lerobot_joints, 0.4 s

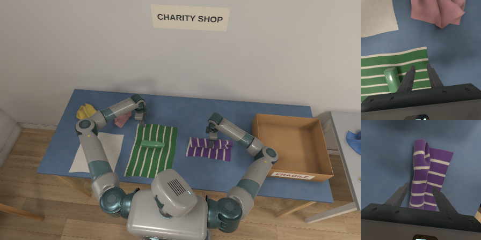R joints 66 36 -69 103 72 -100 -28, 595 -188 895, 0 0 -100, -100 -1 0, 80. L joints 88 40 -99 84 89 -79 -46, 685 289 903, 0 0 -100, 100 0 0, 39. Torso joints 731. Base. Camera -100 -79 2245, 53 7 -85, 11 -99 -2
{"right_j1.pos": 66.1, "right_j2.pos": 36.3, "right_j3.pos": -69.5, "right_j4.pos": 103.5, "right_j5.pos": 72.3, "right_j6.pos": -99.7, "right_j7.pos": -28.2, "right_grip.pos": 63, "left_j1.pos": 87.7, "left_j2.pos": 40.4, "left_j3.pos": -99.1, "left_j4.pos": 83.9, "left_j5.pos": 88.9, "left_j6.pos": -79.1, "left_j7.pos": -46.0, "left_grip.pos": 30, "t1.pos": 731.0, "forward.pos": 0.0, "left.pos": 0.0, "turn_left.pos": 0.0}

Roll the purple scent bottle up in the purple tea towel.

{"right_j1.pos": 64.2, "right_j2.pos": 35.8, "right_j3.pos": -70.4, "right_j4.pos": 101.7, "right_j5.pos": 70.0, "right_j6.pos": -97.5, "right_j7.pos": -29.5, "right_grip.pos": 63, "left_j1.pos": 87.7, "left_j2.pos": 40.4, "left_j3.pos": -99.1, "left_j4.pos": 83.9, "left_j5.pos": 88.9, "left_j6.pos": -79.1, "left_j7.pos": -46.0, "left_grip.pos": 30, "t1.pos": 731.0, "forward.pos": 0.0, "left.pos": 0.0, "turn_left.pos": 0.0}
